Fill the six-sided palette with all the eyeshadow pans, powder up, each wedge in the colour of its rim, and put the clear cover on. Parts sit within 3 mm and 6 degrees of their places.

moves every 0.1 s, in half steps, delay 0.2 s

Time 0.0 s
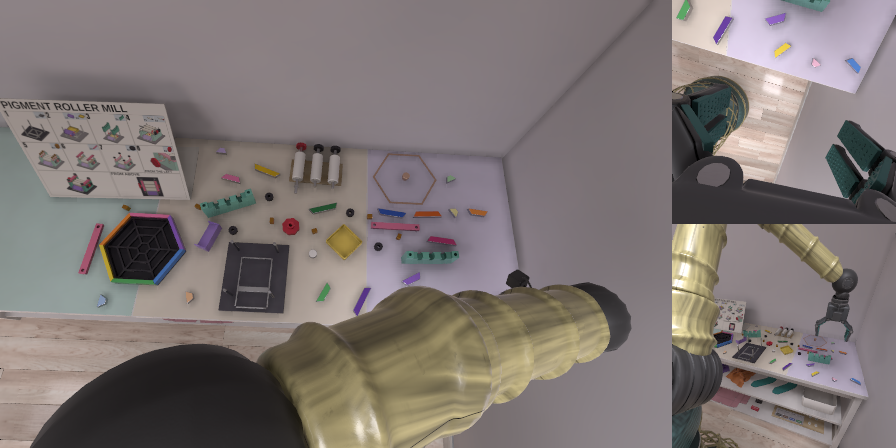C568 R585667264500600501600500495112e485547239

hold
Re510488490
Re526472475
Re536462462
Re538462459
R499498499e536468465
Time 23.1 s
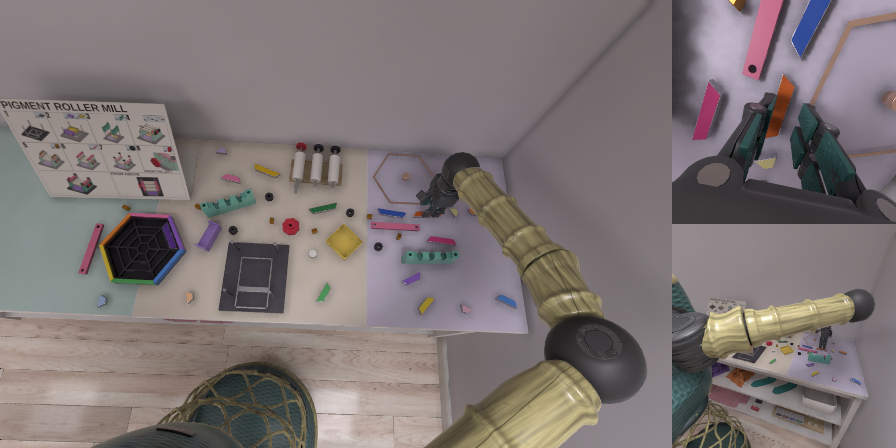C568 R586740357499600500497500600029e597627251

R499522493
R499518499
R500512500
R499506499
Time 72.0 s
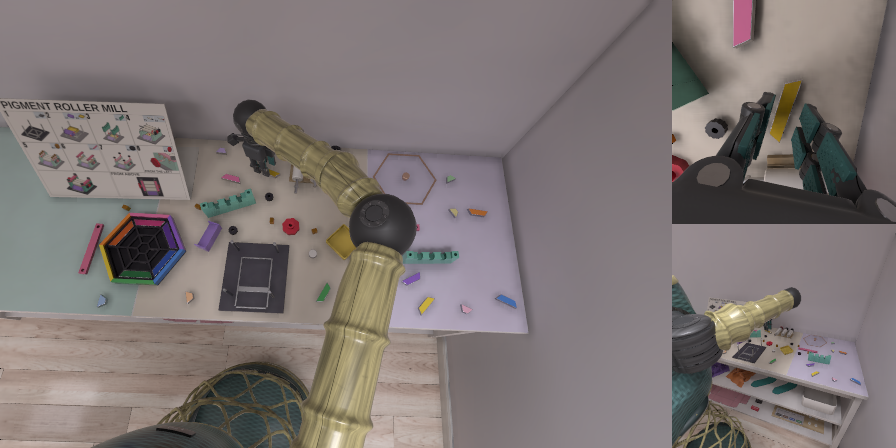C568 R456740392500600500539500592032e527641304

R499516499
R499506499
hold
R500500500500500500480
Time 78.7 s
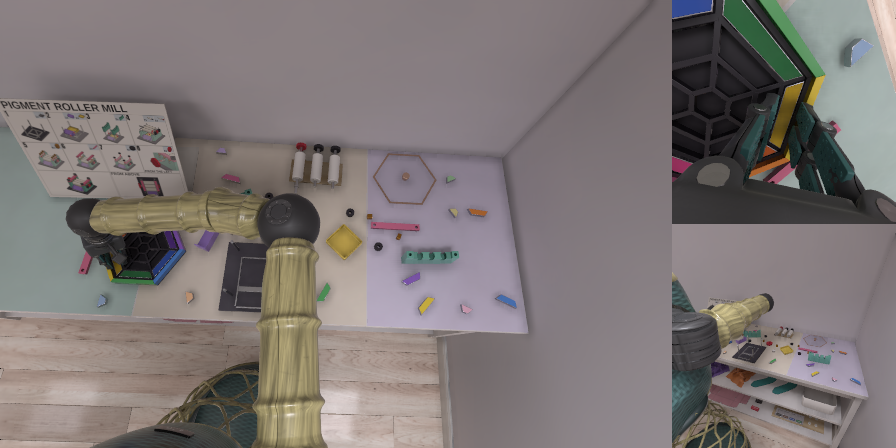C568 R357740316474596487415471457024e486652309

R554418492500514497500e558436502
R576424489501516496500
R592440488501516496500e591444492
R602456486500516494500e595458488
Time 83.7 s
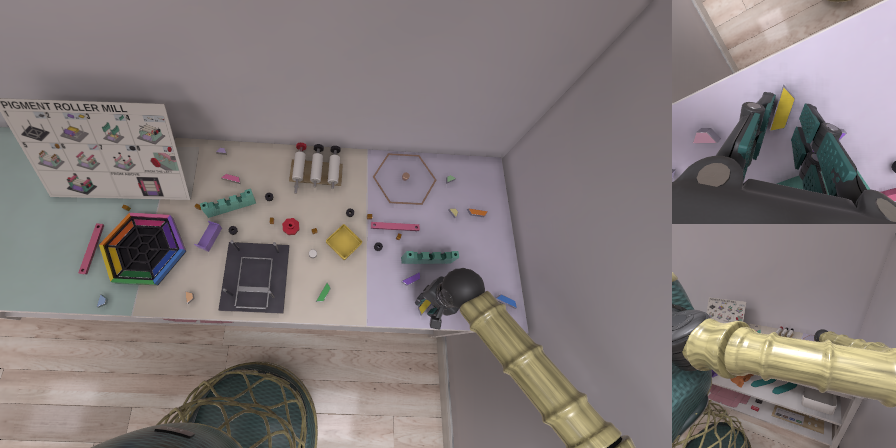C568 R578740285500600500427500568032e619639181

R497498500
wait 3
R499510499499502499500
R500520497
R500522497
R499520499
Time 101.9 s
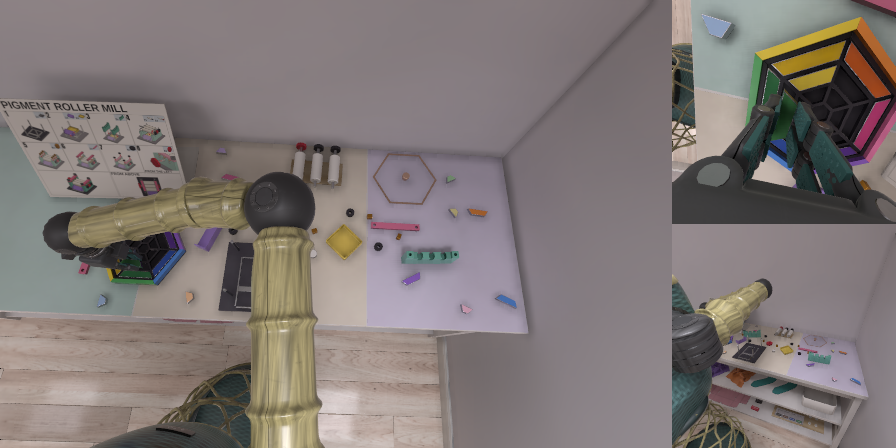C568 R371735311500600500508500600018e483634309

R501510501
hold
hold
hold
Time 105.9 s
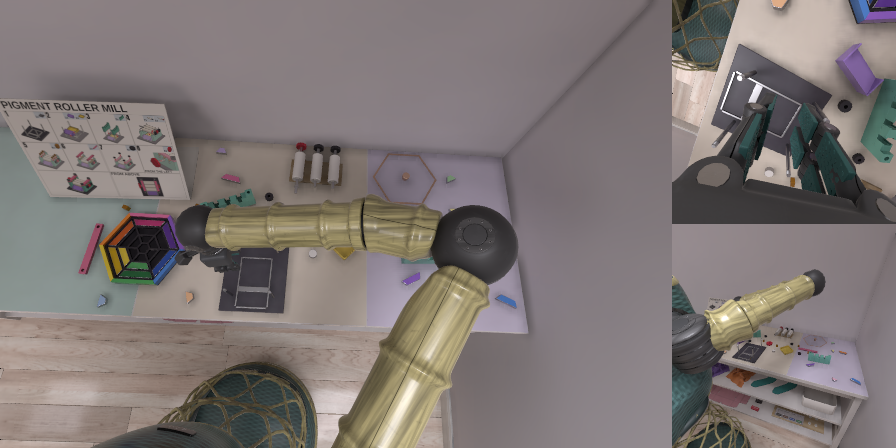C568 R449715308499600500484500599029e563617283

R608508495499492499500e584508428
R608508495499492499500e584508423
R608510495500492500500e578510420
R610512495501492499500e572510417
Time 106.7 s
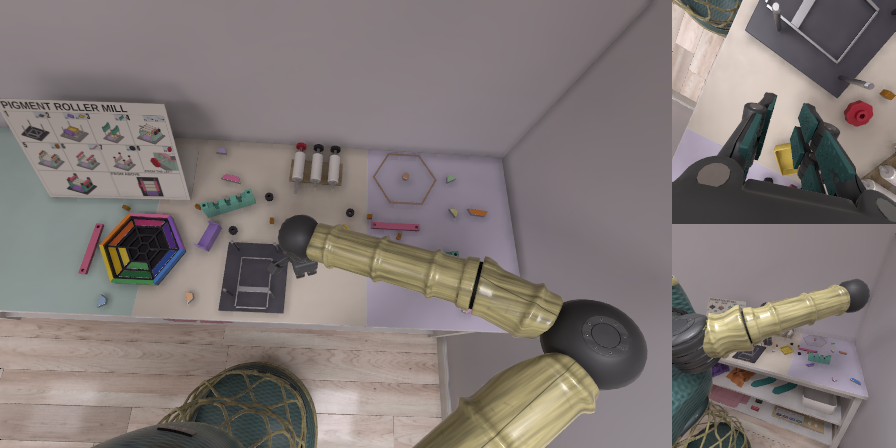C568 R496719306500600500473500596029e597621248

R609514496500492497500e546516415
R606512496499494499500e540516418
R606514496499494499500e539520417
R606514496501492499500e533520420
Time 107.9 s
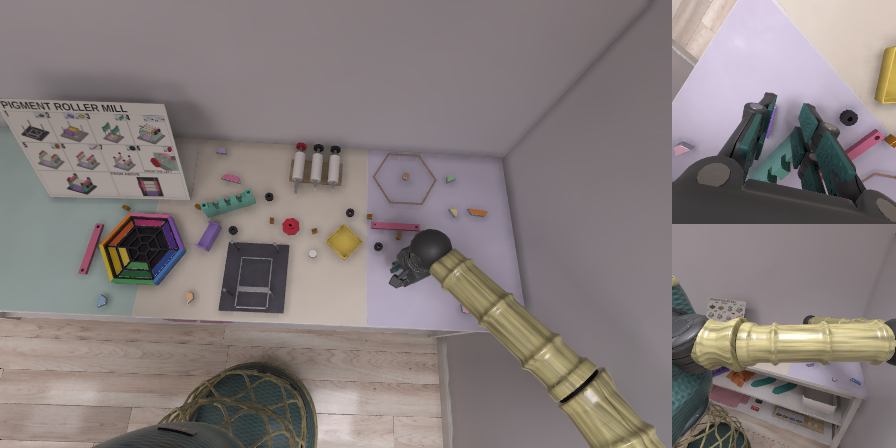C568 R562731303499600500459500591029e617634203

R511534500
R500528500500498500500
R500520500
R500510500
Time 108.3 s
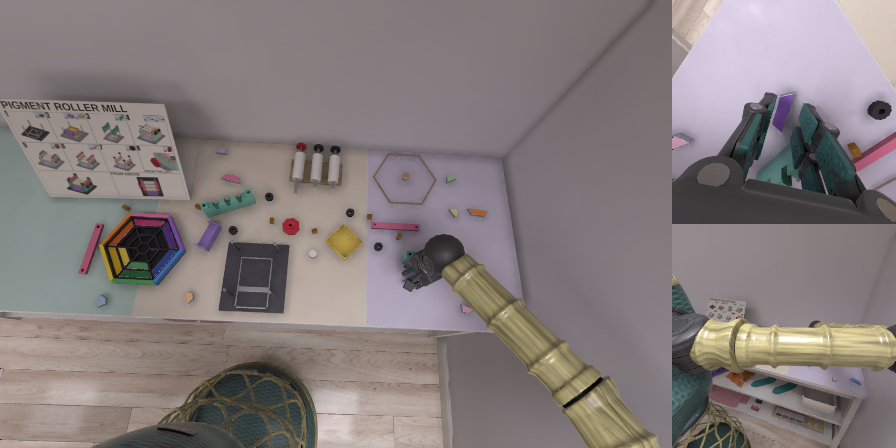C568 R568738303500600500456500590029e617635203

hold
hold
hold
hold
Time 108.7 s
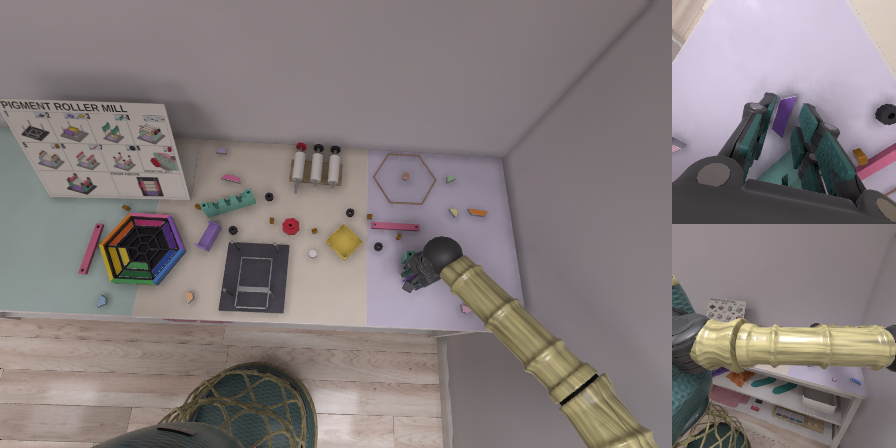C568 R568740303500600500456500590029e617636203

hold
R496498499
hold
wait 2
R500510500
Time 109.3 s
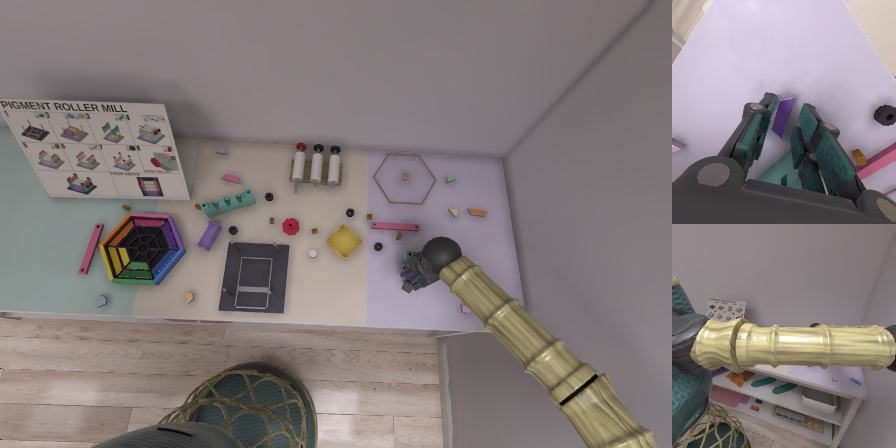C568 R568740303500600500456500590029e617635203

R500520497
R499524499
R500518500
R499512499
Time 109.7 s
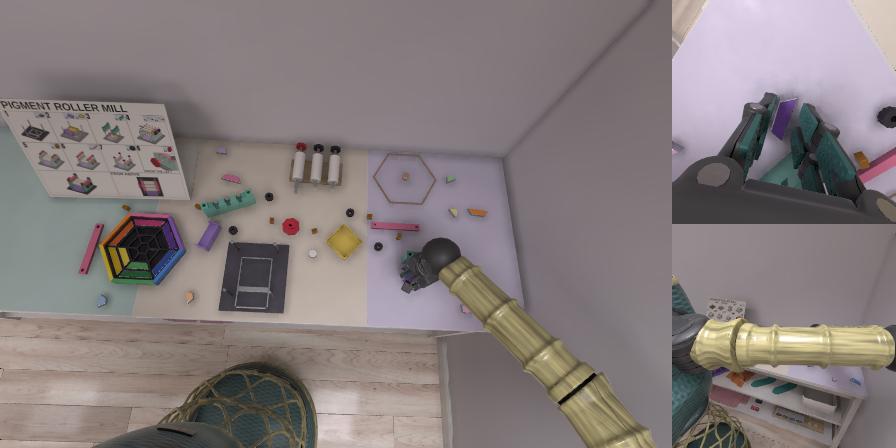C568 R568743303500600500456500590029e617636204

R497508500
R497504500
hold
R500500500501500499483
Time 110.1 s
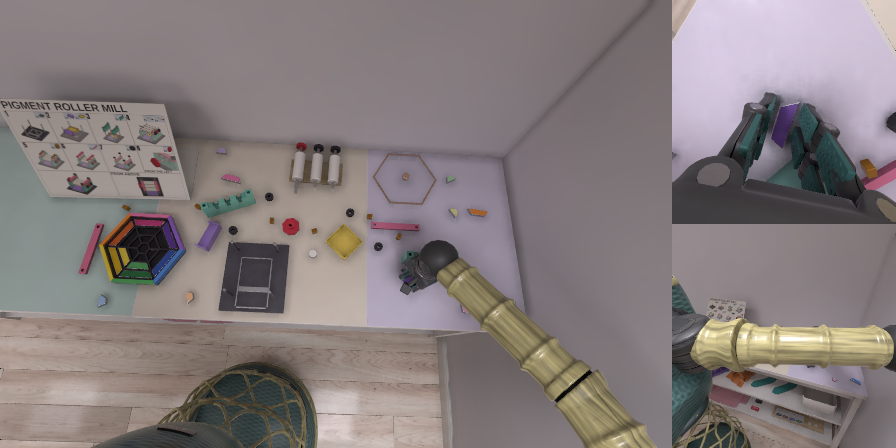C568 R568745303500600500456500590029e616636205

hold
R497498500
hold
hold
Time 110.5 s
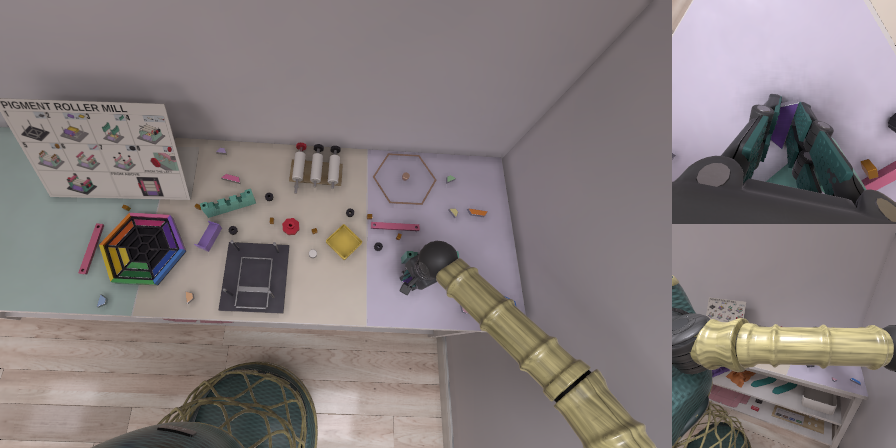C568 R568746303500600500456500590018e616636205

hold
R494470500500504500490
R486442503500508500500e501494487
R460424505499514499500
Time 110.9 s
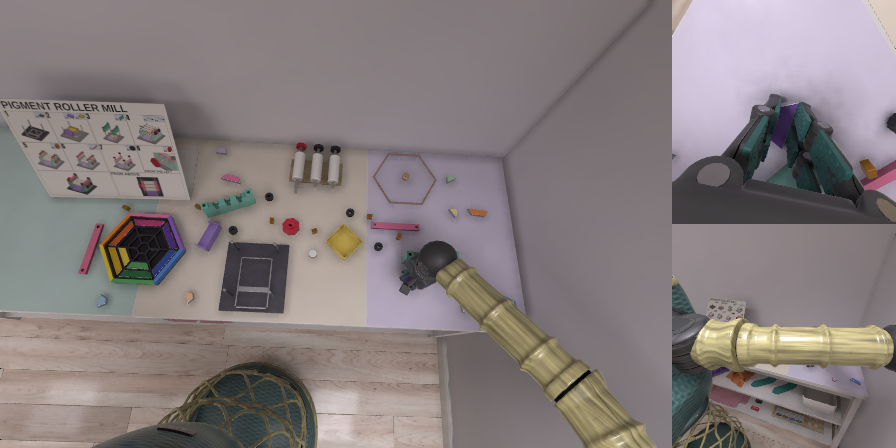C568 R568743303500600500457500590018e617636204

R435424508497522500500
R414434515499524501500
R401448517499524501500e484474558
R395460517500524500500e480476568
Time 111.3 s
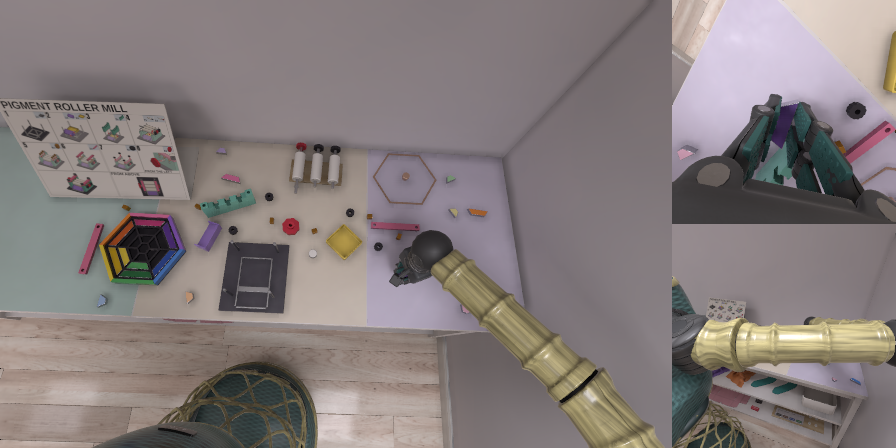C568 R556728305500600500470500595018e615631208

R391468515500524500500e474474576
R390476516500524500500e470474580
R388478518499524501500e463476588
R391484518499524501500e459480589
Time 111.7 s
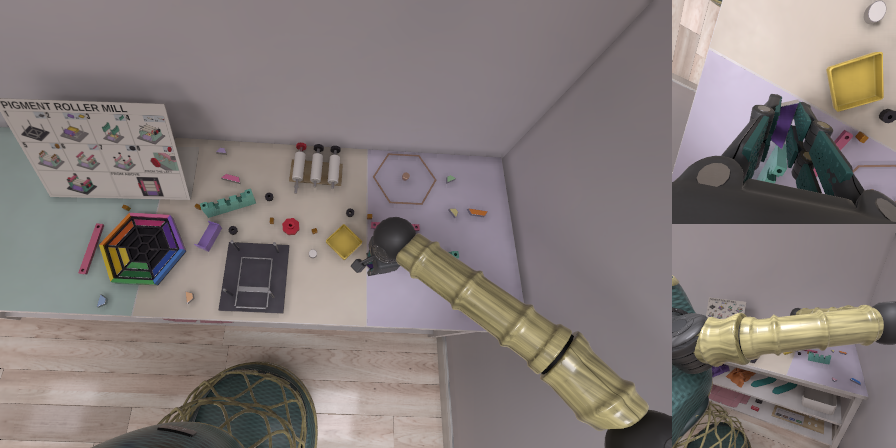C568 R533721308501600500488500599018e610626224

R388486518501524501500e453478589
R387490516501524501500e450484589
R388492515500524500500e442484592
R390492516499524501500e439486589
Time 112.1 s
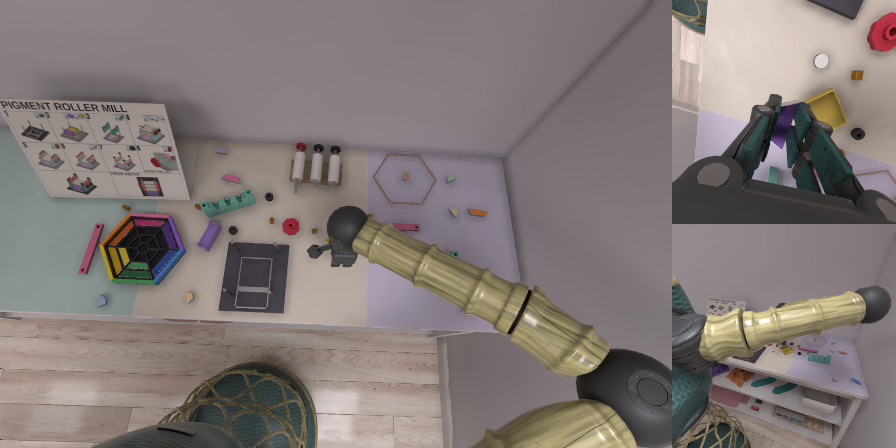C568 R509718312501600500506500600018e599621244

R391494518499524501500e432486587
R388494518501524501500e427490586
R388498518501524501500e422492583
R388498518501524501500e420496579
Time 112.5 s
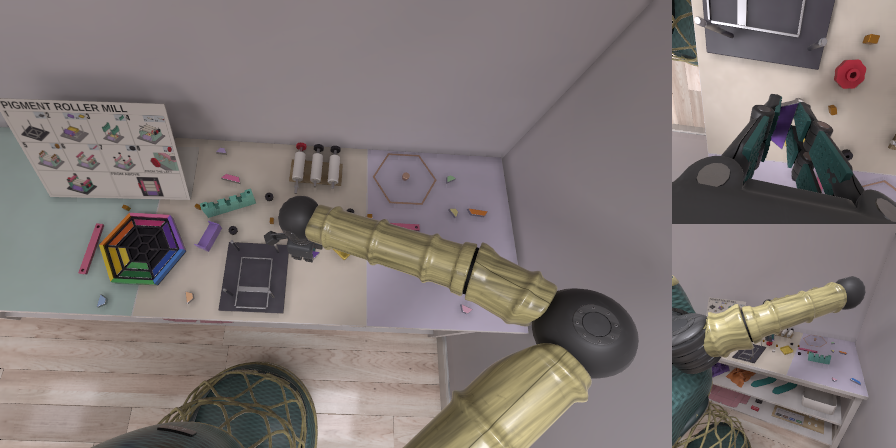C568 R485717316500600499524500597018e584618264

R388498518500524500500e418498576
R390498516500524500500e413498572
R391498518501524501500e412496565
R390498516501524501500e411498560
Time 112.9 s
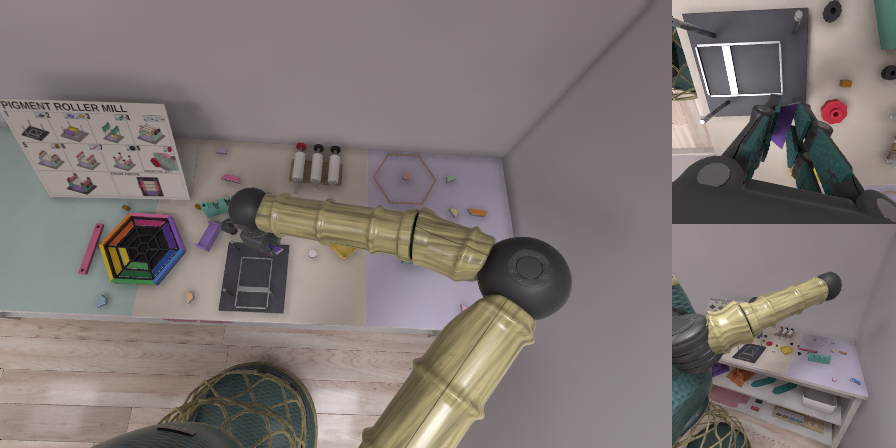C568 R461716320501600499541500591018e566617281

R390500516500524500500e404504559
R388498518500524500500e404504553
R388498518501522501500e404504548
R390500516501522501500e404502542
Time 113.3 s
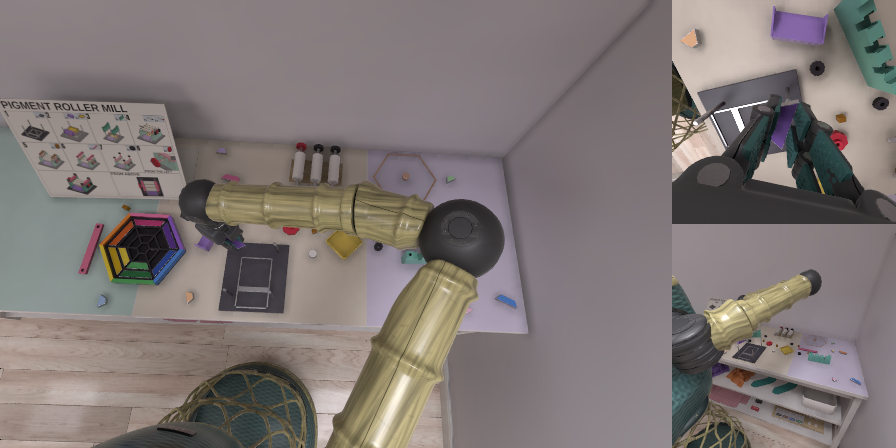C568 R436716324501600499557500582018e545617294

R391500518501524501500e399504538
R390504519501524501500e397512535
R390510519501524501500e398514531
R392518516501524501500e397518526
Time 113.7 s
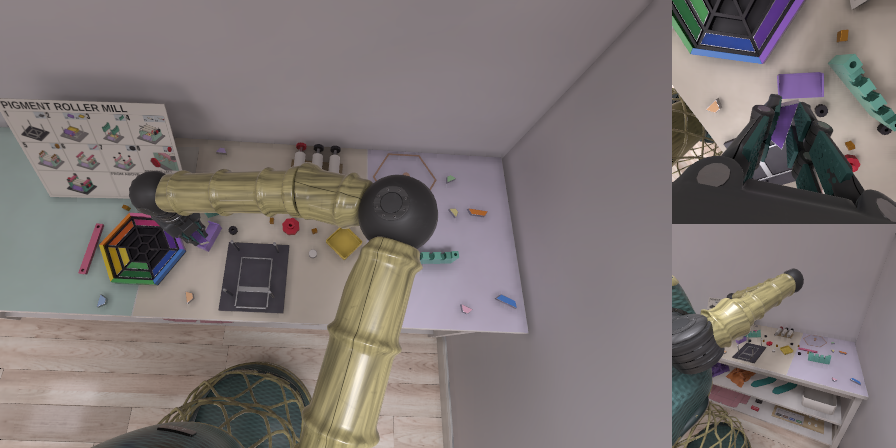C568 R413716327500600499570500571018e523619302

R400524515501522501500e402522521
R412534514501520501500e412530517
R428544512501520501500e428534512
R449552508501518501500e442536510
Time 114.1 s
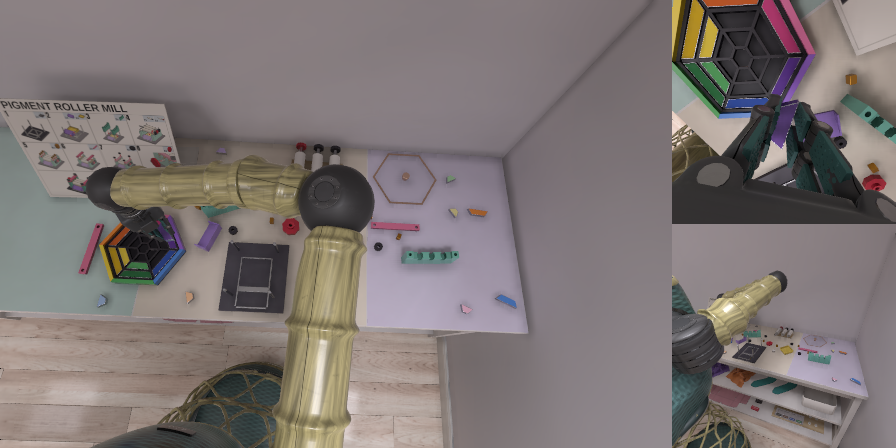C568 R391721331500600499581500558018e502623307

R472554506501514501500e462534507
R489550503501510501500e482530504
R497542503501508501500e492526503
R500534500500506500500e496518501
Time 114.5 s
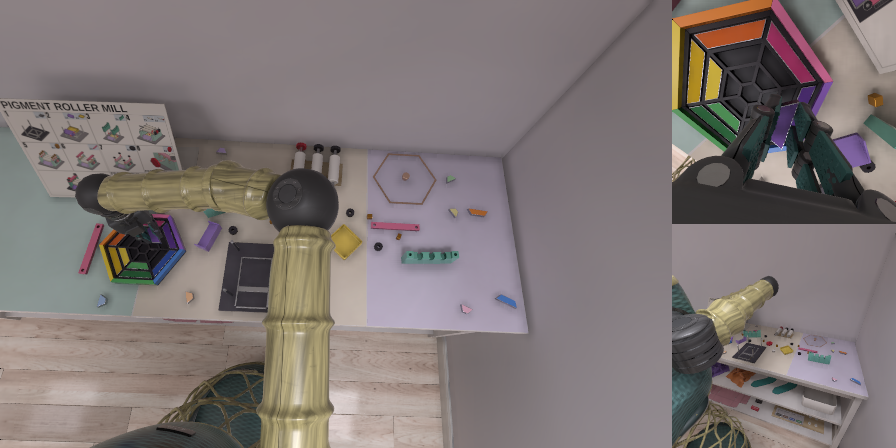C568 R383732332500600500587500549018e492630309

R501522499500506500500e496512501
R501510499e503506500
hold
hold
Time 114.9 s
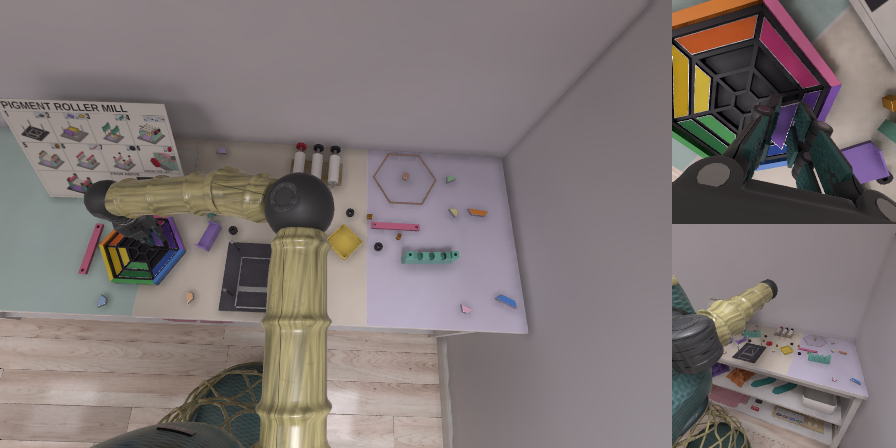C568 R383738332500600500589501545018e492634309

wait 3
R500500500
R501500501
hold
R500500500
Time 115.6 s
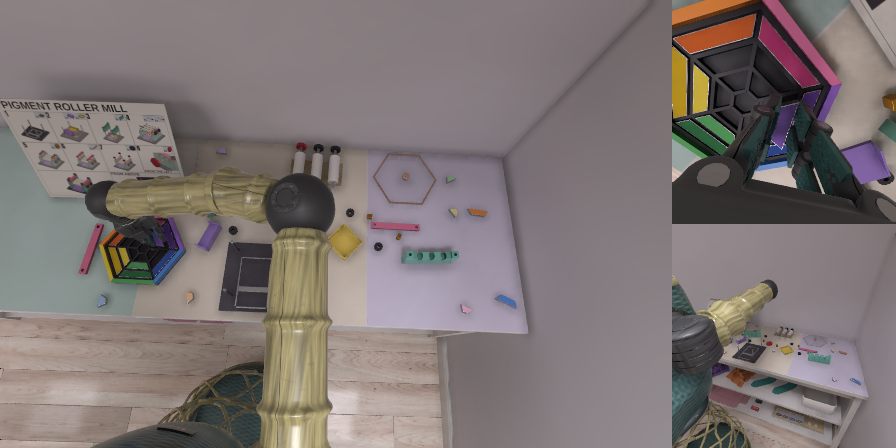C568 R383738332500600500589501545018e492634309

hold
hold
R500510500
R500520500
R500522500
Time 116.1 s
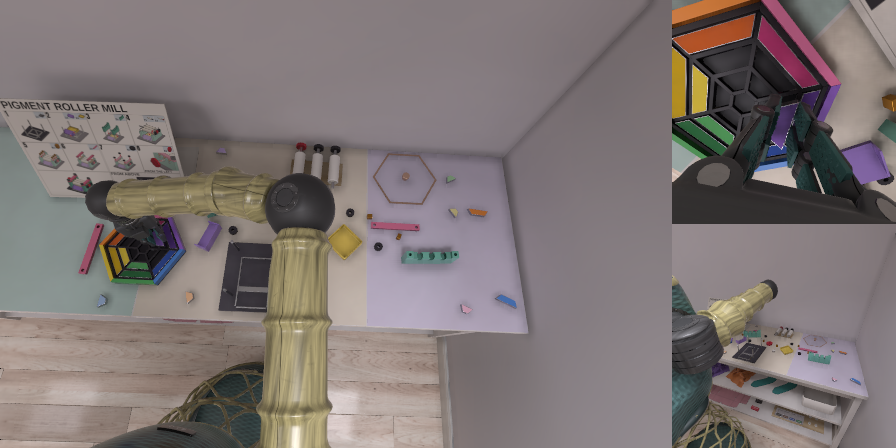C568 R383738332500600500589501545018e492634309

R500518500503500500510
R500510500503500500506
hold
hold
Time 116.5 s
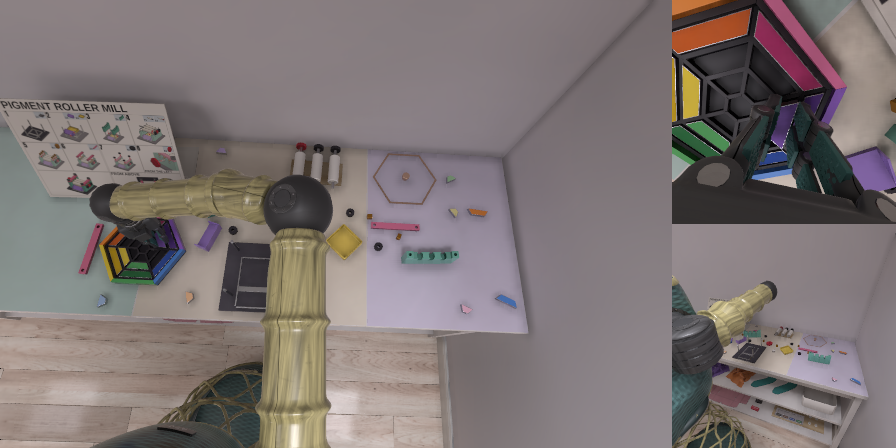C568 R383743332500600501589500545028e491635309

hold
hold
R506484506499506501500e511498500
R513468516500512500508e518486499
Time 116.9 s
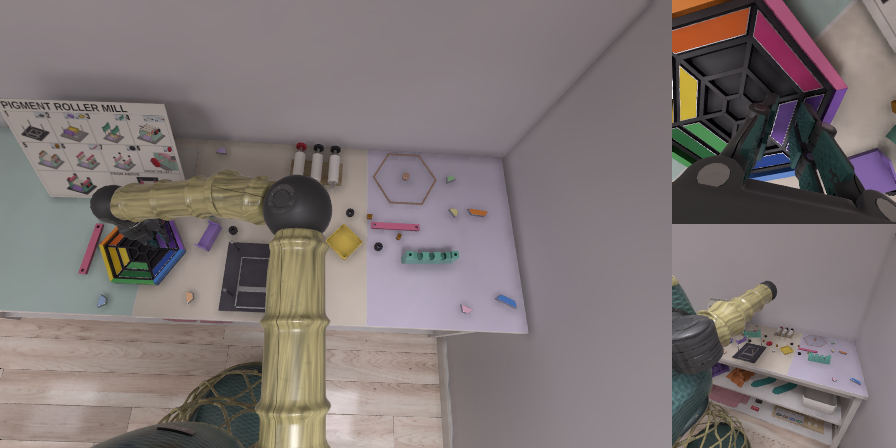C568 R383743332500600501589500545024e491635309

R527462530500520500500e528480497
R535466538500530500500e528480497
R541468547499536499500e533480496
R539468548499536499500e530482496
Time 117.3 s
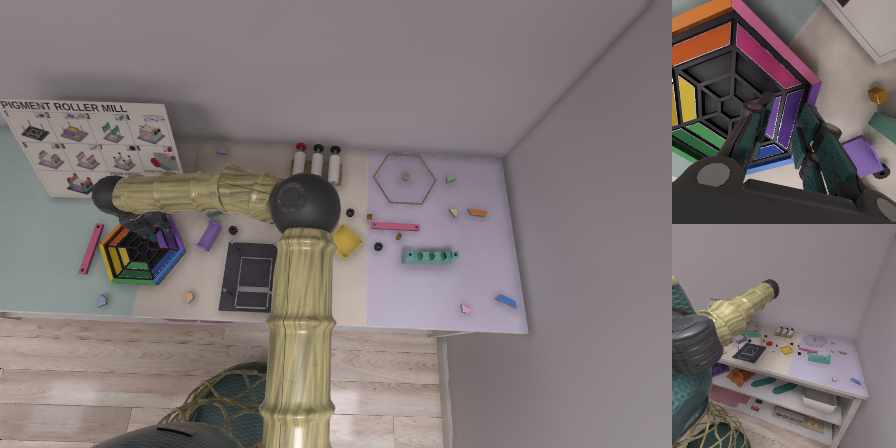C568 R388736338499600501595500532032e496632308

R539470548500534500500e527482496
R541470547500534500500e527484496
R541470547500536500500e528482494
R541468547500536500500e521480496
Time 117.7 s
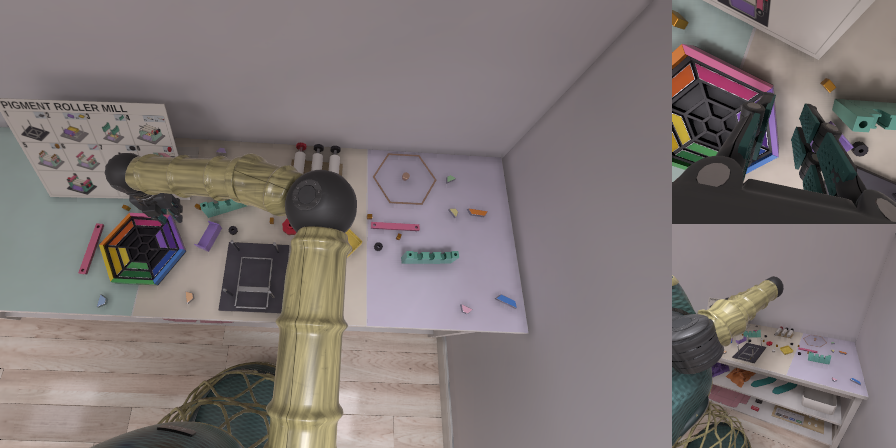C568 R397729348500600500600500506032e502628308

R539470545500534500500e521484496
R537472543500532500500e518486496
R530478535500526500500e516490496
R523484526501518499500e511494497
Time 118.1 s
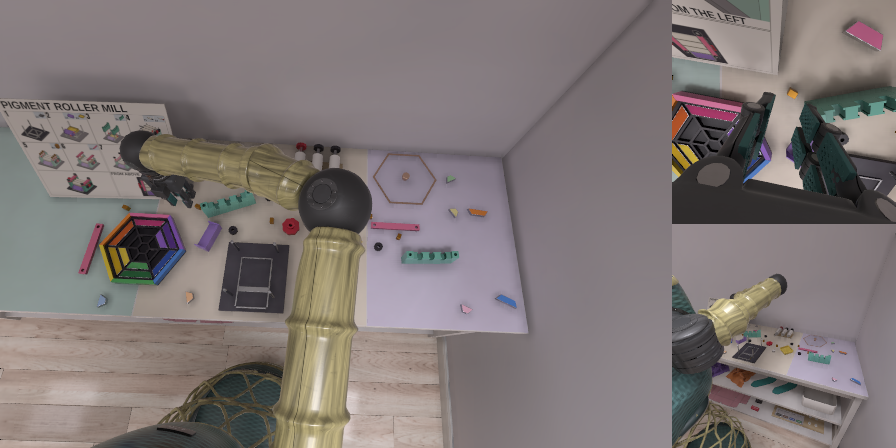C568 R405723358499600500598501480032e507625307

R511492514501510499500e504496499
hold
hold
hold
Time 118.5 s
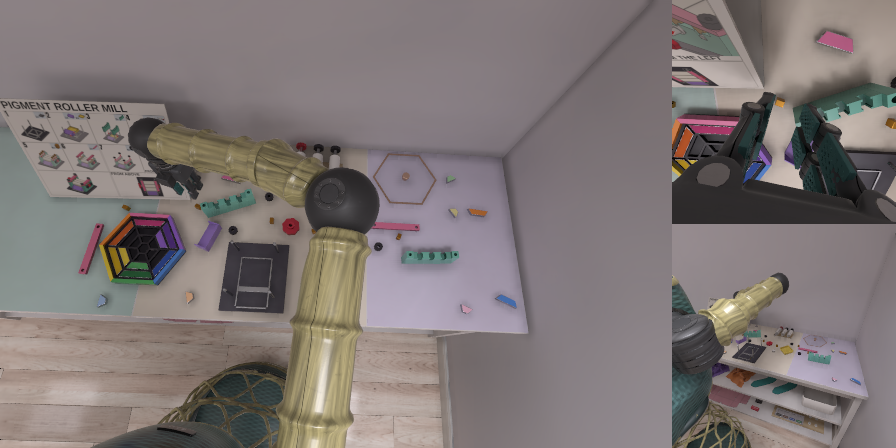C568 R409721361500600500596500472032e508624306

B500500499
B500500495
B500500486
B500500476
R504498499 B500500467
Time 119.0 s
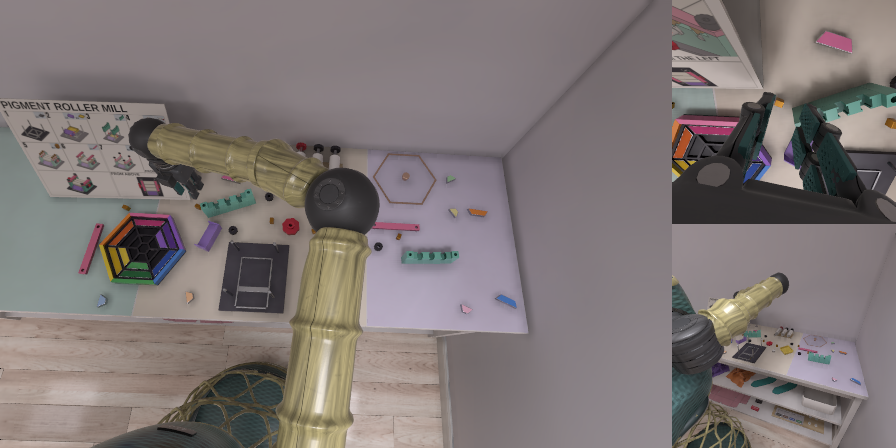C568 R410721362500600500596500471032e510624305

R504498499 B500500458
B500500449
R501500499 B500500442
B500500435
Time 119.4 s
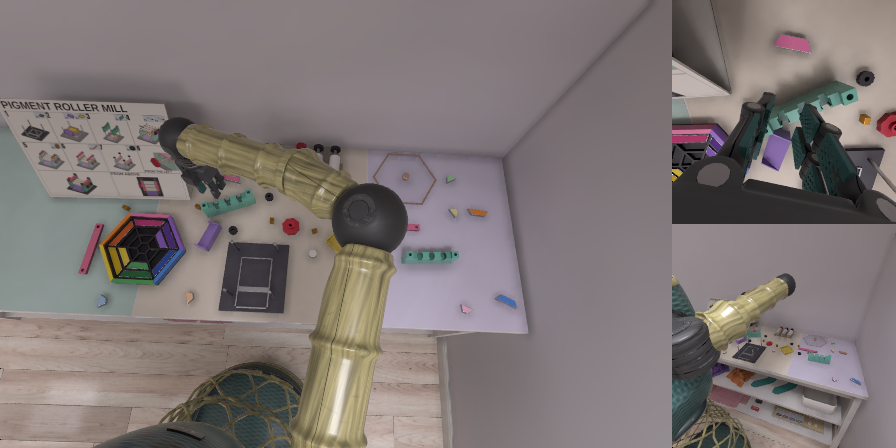C568 R431720363500600500592500461032e526624294

B500500429
R501498499 B500500425
B500500421
B500500419
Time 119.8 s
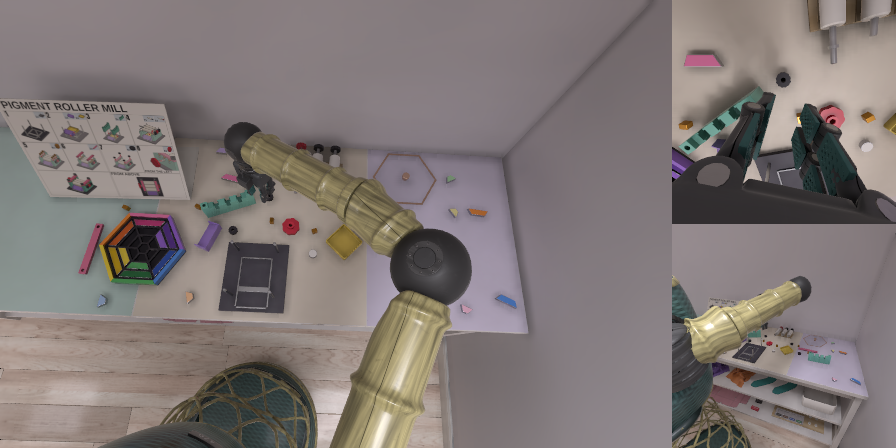C568 R469721359500600500582500443032e550624272

R500500500 B500500418
B500500419
B500500421
B500500423
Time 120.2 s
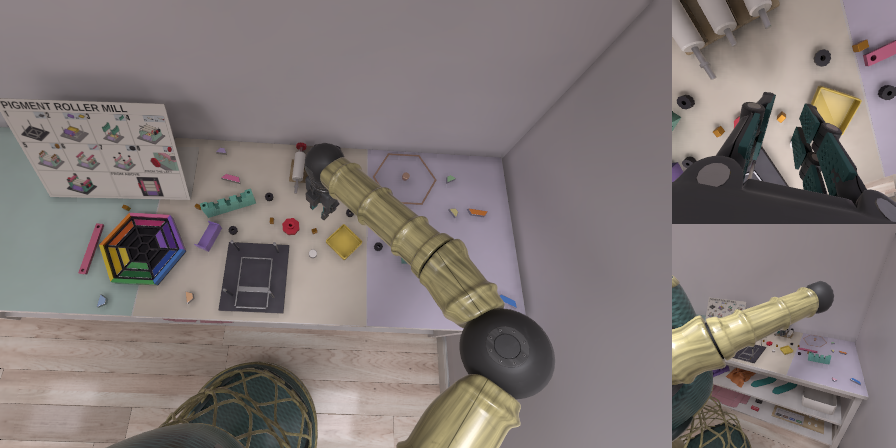C568 R514721344500600500566500425032e570624240

B500500427
B500500431
B500500438
B500500445
